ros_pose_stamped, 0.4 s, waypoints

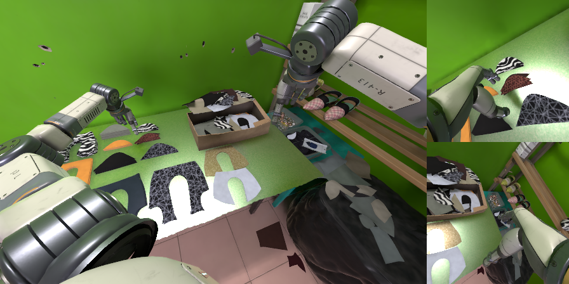R 511 43 327, 0 0 -100, 100 0 0, 96, tips 15 -12 123, 21 106 124, 4 106 125, -13 107 122, -28 104 102. L 363 603 123, -4 -17 -98, -49 -86 17, 70, tips 15 -4 125, 23 -90 126, 6 -89 125, -10 -41 66, -21 -39 60. Camera 109 39 569, 59 33 -74, 49 -87 0
right_pose: {position: {x: 0.5105, y: 0.0432, z: 0.3266}, orientation: {x: -0.707, y: -0.707, z: 0.000, w: 0.000}}
right_gripper: {position: 0.0960}
right_thumb: {thumb_x: 0.0149, thumb_y: -0.0120, thumb_z: 0.1231}
right_index: {index_x: 0.0211, index_y: 0.1056, index_z: 0.1242}
right_middle: {middle_x: 0.0039, middle_y: 0.1063, middle_z: 0.1253}
right_ring: {ring_x: -0.0126, ring_y: 0.1067, ring_z: 0.1216}
right_little: {little_x: -0.0282, little_y: 0.1043, little_z: 0.1022}
left_pose: {position: {x: 0.3630, y: 0.6035, z: 0.1233}, orientation: {x: 0.963, y: -0.252, z: 0.001, w: 0.090}}
left_gripper: {position: 0.0702}
left_thumb: {thumb_x: 0.0148, thumb_y: -0.0042, thumb_z: 0.1247}
left_index: {index_x: 0.0234, index_y: -0.0896, index_z: 0.1258}
left_middle: {middle_x: 0.0063, middle_y: -0.0892, middle_z: 0.1255}
left_ring: {ring_x: -0.0102, ring_y: -0.0406, ring_z: 0.0656}
left_little: {little_x: -0.0214, little_y: -0.0390, little_z: 0.0596}

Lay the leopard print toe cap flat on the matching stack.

right_pose: {position: {x: 0.5106, y: 0.0434, z: 0.3265}, orientation: {x: -0.707, y: -0.707, z: 0.000, w: 0.000}}
left_pose: {position: {x: 0.3554, y: 0.5922, z: 0.1427}, orientation: {x: 0.963, y: -0.252, z: 0.001, w: 0.091}}
left_gripper: {position: 0.0706}
left_thumb: {thumb_x: 0.0149, thumb_y: -0.0038, thumb_z: 0.1245}
left_index: {index_x: 0.0233, index_y: -0.0898, index_z: 0.1258}
left_middle: {middle_x: 0.0062, middle_y: -0.0890, middle_z: 0.1252}
left_little: {little_x: -0.0210, little_y: -0.0389, little_z: 0.0597}
